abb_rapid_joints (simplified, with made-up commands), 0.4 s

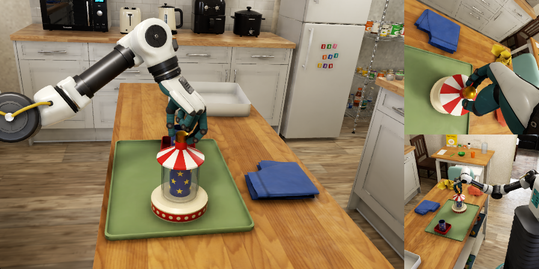R joints 38 30 83 7 -102 40, 522 -487 203, -11 14 -98, 61 -77 -18, 29, tips 15 24 125, 25 67 126, 7 68 125, -10 41 57, -22 42 52. Torso joints 416. Base. Camera 83 -1068 535, 59 69 -41, 77 -63 6
MoveAbsJ [38.4,30.1,82.6,7.4,-102.0,39.8], v10, fine, tool0;
g_MoveTo 29.0;
Set_thumb [15.5,23.7,124.6];
Set_index [24.8,67.3,125.8];
Set_middle [6.7,68.1,125.5];
Set_ring [-9.9,41.4,56.7];
Set_little [-21.9,41.5,51.6];
Set_torso [416.4];
Set_base [0.0,0.0,0.0];

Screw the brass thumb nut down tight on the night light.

MoveAbsJ [37.4,40.0,82.4,40.5,-94.2,-7.5], v400, fine, tool0;
g_MoveTo 31.0;
Set_thumb [15.4,23.8,124.6];
Set_index [23.7,69.5,125.8];
Set_middle [6.7,69.2,125.6];
Set_ring [-9.9,40.4,62.2];
Set_little [-20.7,38.0,57.3];
Set_base [0.0,-0.1,0.0];
